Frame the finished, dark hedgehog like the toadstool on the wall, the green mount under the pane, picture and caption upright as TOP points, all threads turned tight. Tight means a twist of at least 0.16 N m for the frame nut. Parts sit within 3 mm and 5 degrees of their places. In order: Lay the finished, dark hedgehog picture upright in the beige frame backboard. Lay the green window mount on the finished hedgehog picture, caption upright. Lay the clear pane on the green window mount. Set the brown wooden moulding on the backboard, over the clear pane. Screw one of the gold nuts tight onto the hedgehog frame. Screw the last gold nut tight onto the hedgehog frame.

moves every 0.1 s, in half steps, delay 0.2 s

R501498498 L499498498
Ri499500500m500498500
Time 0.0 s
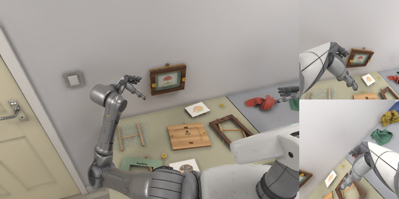C540 R651654433422547541555521581104t509490633i525612635m507613635r489613631e712676330 L485642440577557528525514404104t509510633i525388635m507387635r489387631e443695357

R499498498i497500500m499479498r500489501
Ri494500500m498453484r499455493 L501498498
Ri493500500m500443458r499438468
Rm501461455r500449443
Rm502485469r500478451
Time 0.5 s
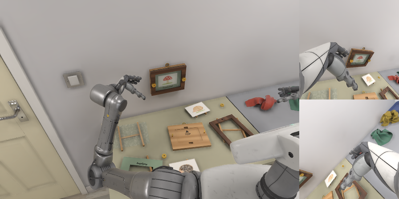C540 R651654433422547541555521581099t509490633i523612635m506597634r489604632e712676330 L485642440577557528525514404104t509510633i525388635m507387635r489387631e443695357

Rr501496479
Rm500499493r501500494
Rr501501497
R492502493m500500497 L501490502502500501500
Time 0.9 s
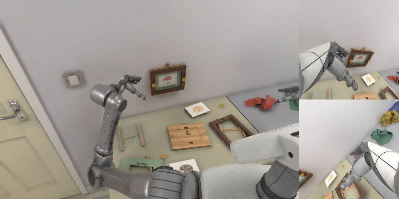C540 R651654433422547541555521581073t509490633i517611635m507547585r488543574e712676330 L485642440577557528525514404104t509510633i525388635m507387635r489387631e443695357

R479508487500502500500 L503476509503500503500
R455520476495508494500 L509452517516498517500
R428532462489518486500e495486532 L520430523537496538500
R407538454484534476500e482468580 L532428512551496553500
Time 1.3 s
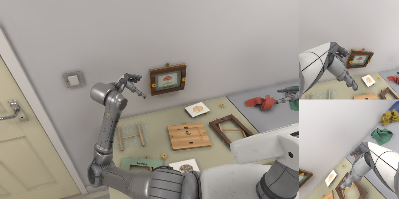C540 R650654432422547541555521581073t509490633i517611635m506547580r489544571e712677330 L485641441577558529525515404104t509510633i525388635m507387635r489387631e443693359

R400540451476548468500e450452648 L540444493556494558500
R409532456474552467500e419440680 L537462482553494553500
R426520467478540475500e429406652 L529480479542498540500
R445514475480528482500e453346609 L522490482531498530500
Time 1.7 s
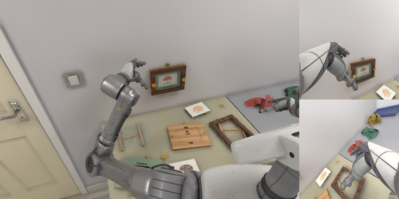C540 R631664423442563552576519562073t509490633i517610635m507547580r489544571e707671347 L491626445551568553515553417104t509510633i525388635m507387635r489387631e441685365

R459514477479526487500e455314582 L520490481526498526500
R463514477478528489500e437326573 L522490482526500526500
R461516478477528487500e417358567 L520494483527500527500
R452520477472532488500e393388566 L520498483531496530500e479502471
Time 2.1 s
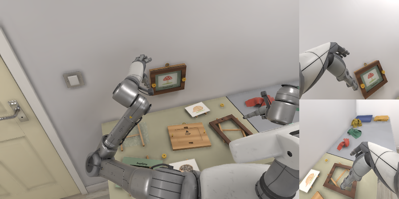C540 R618670418466577554592514537073t509490633i517610635m507547580r489544571e694642374 L496623442532563571499575434104t509510633i525388635m507387635r489387631e441686364

R444522477470536489500e377414563 L525502480534496533500e421444428
R439522473469538486500e375442555 L528506477535498537500e408418416
R430528469464544489500e373466548 L531512472539498543500e443442439
R415540464452556498500e373482539 L541522468550494557500e484500462
